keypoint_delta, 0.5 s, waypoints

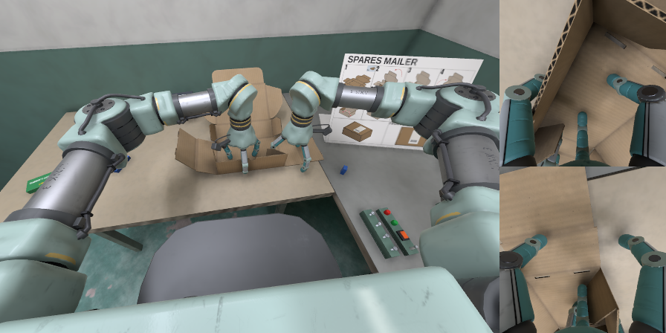R 148 460 411, 0 100 0, -52 0 -86, 118, tips 0 -67 147, 58 33 147, -58 32 147. L -24 464 394, 1 100 -4, -93 3 36, 82, tips 0 49 147, 42 -24 147, -42 -25 146. Base. Head -6 52. Camera 482, 0 79 62, 100 0 0

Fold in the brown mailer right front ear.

R489501486501500504496500496t500501500i500500500m499502500 L499515504491501496506499490t500501501i500500500m490497501 B500500500
